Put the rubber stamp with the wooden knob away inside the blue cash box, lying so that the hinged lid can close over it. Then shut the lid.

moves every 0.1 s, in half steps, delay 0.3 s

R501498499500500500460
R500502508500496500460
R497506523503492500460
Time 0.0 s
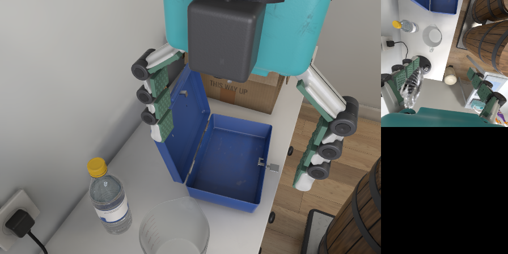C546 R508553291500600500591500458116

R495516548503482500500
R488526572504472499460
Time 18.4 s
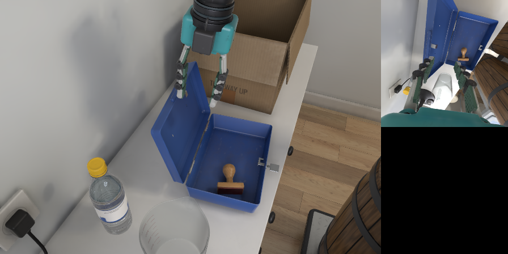C546 R502597366487599502595513471054

R489500503
hold
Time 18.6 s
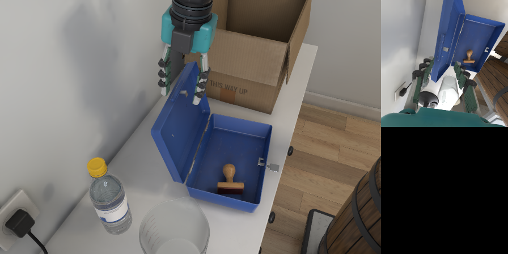C546 R495597367488599503595513471054

R501498499
hold
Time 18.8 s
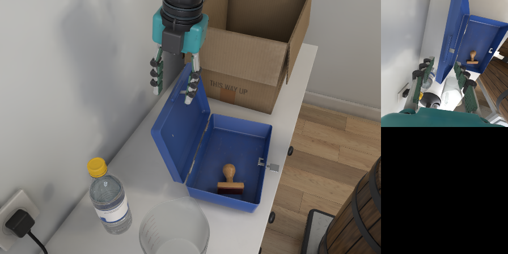C546 R492598368487599504594514470054

hold
hold
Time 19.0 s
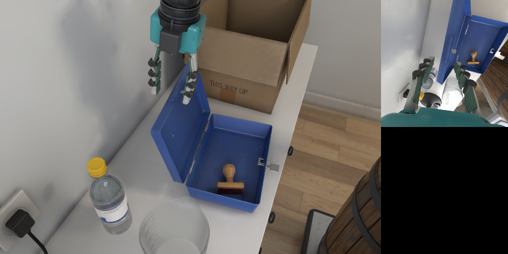C546 R491598369487599504594514470054

R501512499
R500528500
R500538500
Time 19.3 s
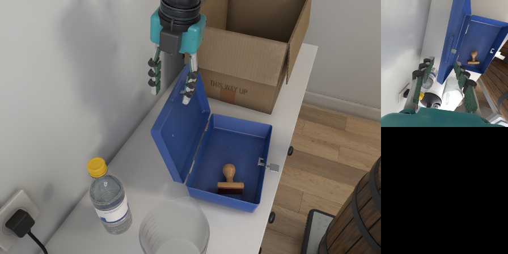C546 R491598368487599504594514470054

R501538499
R506526497
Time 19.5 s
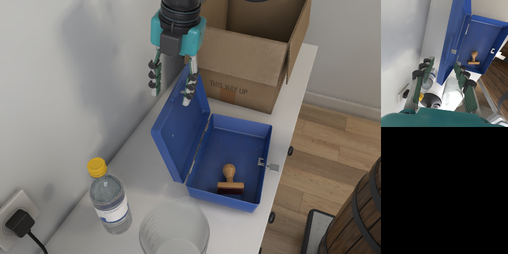C546 R491600368487599504594514470054

R510512496
R521500493
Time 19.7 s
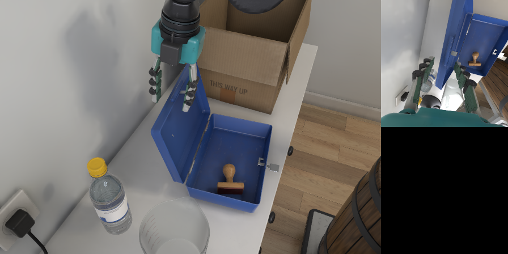C546 R491604369486599504594514470054

R534490488
R549484484501500501500
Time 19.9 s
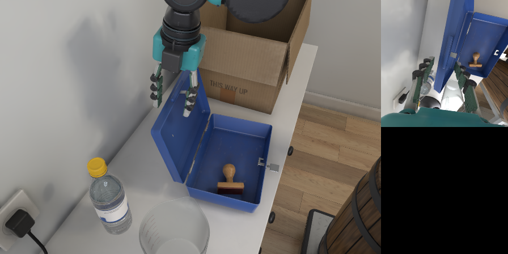C546 R491607368486599504594514470054

R565484479503500506500
R577490475504500513500
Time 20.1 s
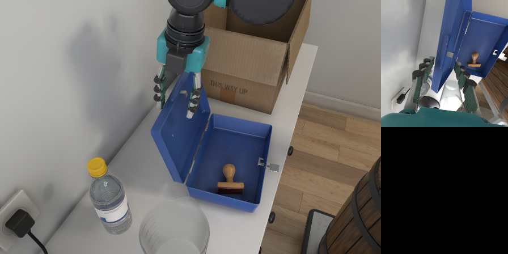C546 R494607368486599504594514470054

R584500473507500521500
R584514473509500528500
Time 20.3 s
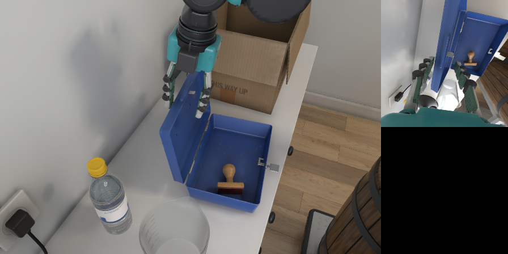C546 R499605366485599505594515470054

R584526473509500531500
R579540473510500532500
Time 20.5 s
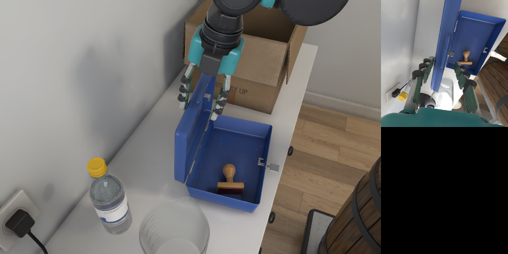C546 R508605363479598507593522471054

R573552476512500537500
R566560478512500537500
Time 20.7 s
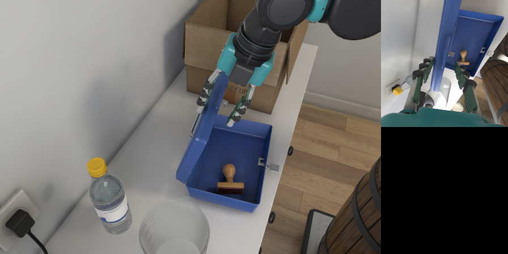C546 R516607361468594510590533472054

R561564481510500535500
R548562485510500530500
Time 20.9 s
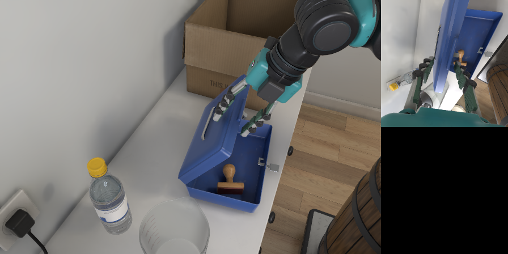C546 R524612358457589514585546473054

R538560487507500524500
R530552490504500513500
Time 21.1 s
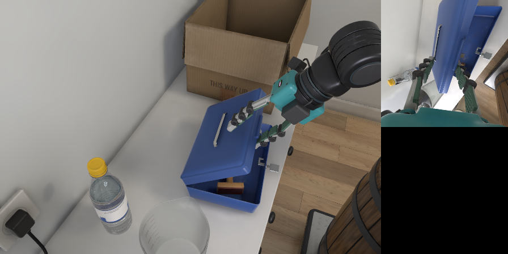C546 R531619356444581518577558475054

R527542490501500504500
R521532493
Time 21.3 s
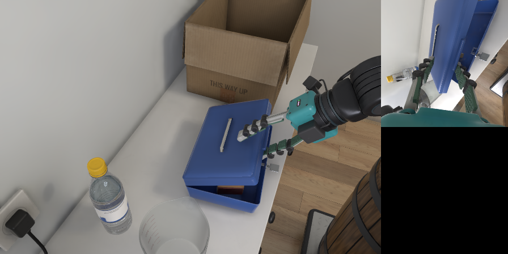C546 R536626354436574521570568478054

R521524493
R523516491
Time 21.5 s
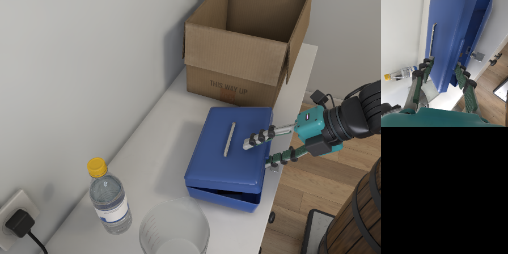C546 R539632353432570522567571479054

R530506490499500499540
R542486485500500500540
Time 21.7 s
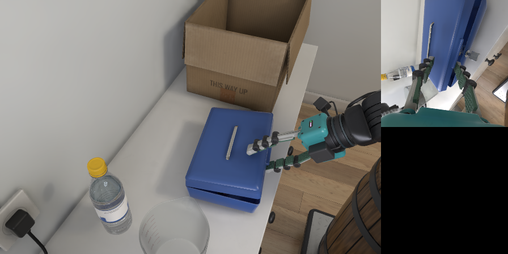C546 R541635353432570522567571479054

R552464484500500500540
R548436485500500500540
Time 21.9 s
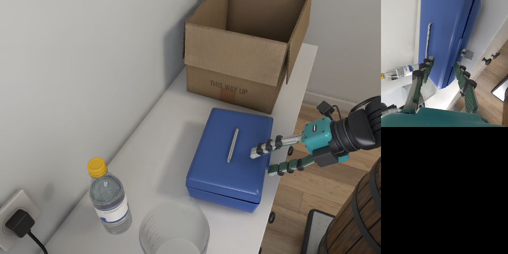C546 R544637352432570522567571479054

R537418488500498500540
R525420491500498500540
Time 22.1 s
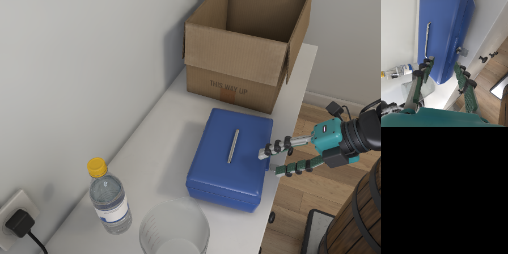C546 R549635350432570522567571479055

R517434494500500500534
R510452496
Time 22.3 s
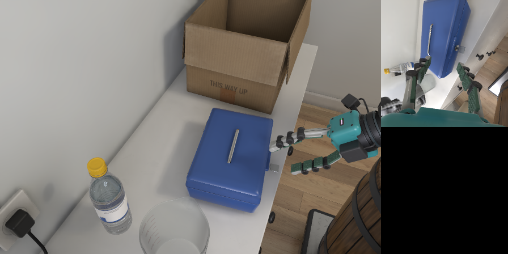C546 R553627349433571521567571479076

R506470497
R501484499
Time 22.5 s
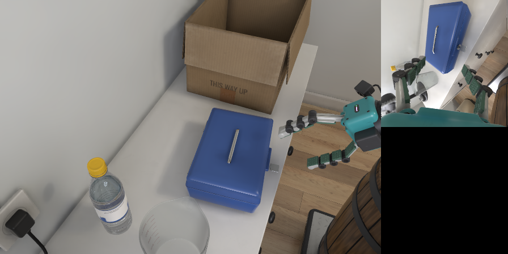C546 R556619348433571521568570479094

hold
hold
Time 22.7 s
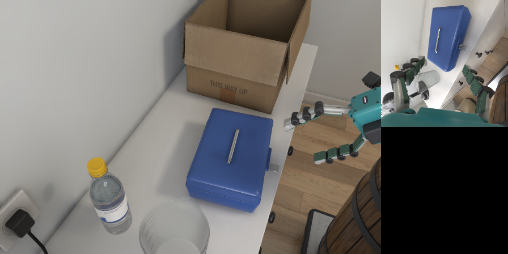C546 R557615348433571521568570479102

hold
hold
